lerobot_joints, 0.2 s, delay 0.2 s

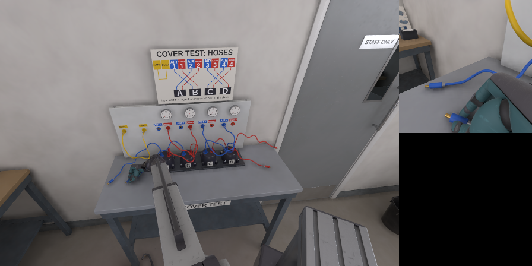R joints 44 73 186 56 -56 -33, 667 -364 863, 27 57 -77, 91 -41 2, 0, tips 19 38 122, 17 59 122, 7 32 76, -8 29 70, -16 30 60. Torso joints 699. Base. Head -64 35. Camera -9 91 1696, 35 -74 -58, -90 -43 0
{"j1.pos": 44.1, "j2.pos": 73.1, "j3.pos": 186.3, "j4.pos": 55.8, "j5.pos": -55.8, "j6.pos": -32.5, "grip.pos": 0, "thumb_x.pos": 18.9, "thumb_y.pos": 37.8, "thumb_z.pos": 122.3, "index_x.pos": 16.6, "index_y.pos": 59.3, "index_z.pos": 121.8, "middle_x.pos": 6.6, "middle_y.pos": 32.1, "middle_z.pos": 76.4, "ring_x.pos": -8.0, "ring_y.pos": 28.9, "ring_z.pos": 69.9, "little_x.pos": -16.4, "little_y.pos": 30.3, "little_z.pos": 59.9, "t1.pos": 698.8, "forward.pos": 0.0, "left.pos": 0.0, "turn_left.pos": 0.0, "pan.pos": -64.3, "tilt.pos": 35.2}

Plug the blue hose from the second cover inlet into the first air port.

{"j1.pos": 43.9, "j2.pos": 73.3, "j3.pos": 185.1, "j4.pos": 54.7, "j5.pos": -55.4, "j6.pos": -32.1, "grip.pos": 5, "thumb_x.pos": 14.4, "thumb_y.pos": 29.6, "thumb_z.pos": 122.2, "index_x.pos": 14.9, "index_y.pos": 63.9, "index_z.pos": 122.3, "middle_x.pos": 6.4, "middle_y.pos": 35.4, "middle_z.pos": 85.8, "ring_x.pos": -8.9, "ring_y.pos": 31.1, "ring_z.pos": 76.4, "little_x.pos": -17.4, "little_y.pos": 32.5, "little_z.pos": 70.6, "t1.pos": 698.6, "forward.pos": -0.1, "left.pos": 0.1, "turn_left.pos": 0.0, "pan.pos": -64.3, "tilt.pos": 35.2}
